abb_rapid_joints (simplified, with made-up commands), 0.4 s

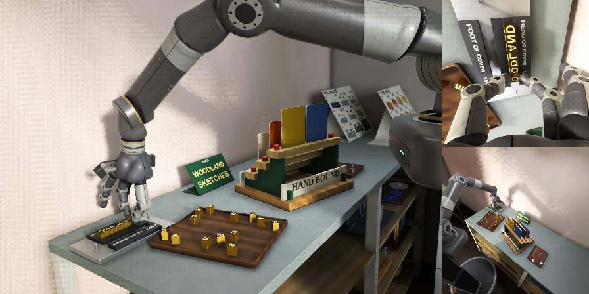R joints -15 67 -35 70 28 52 -9, 783 -67 933, 17 -6 -98, 84 -51 17, 15, tips 0 -21 175, 30 95 176, 0 17 178, -30 95 176. Torso joints 900. Base. Camera 293 763 1297, 27 -94 -21, -96 -26 -5
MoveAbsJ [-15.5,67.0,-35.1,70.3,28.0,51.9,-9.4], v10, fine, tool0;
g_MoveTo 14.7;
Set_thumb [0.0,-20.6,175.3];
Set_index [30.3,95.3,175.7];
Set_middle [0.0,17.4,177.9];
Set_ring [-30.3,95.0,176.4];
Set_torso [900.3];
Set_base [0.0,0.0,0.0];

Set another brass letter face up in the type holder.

MoveAbsJ [-12.4,70.6,-35.0,61.6,23.0,63.2,-10.1], v100, fine, tool0;
g_MoveTo 0.3;
Set_thumb [0.0,-16.1,173.8];
Set_index [30.3,94.9,175.9];
Set_middle [0.0,9.9,175.4];
Set_ring [-30.3,94.6,176.6];
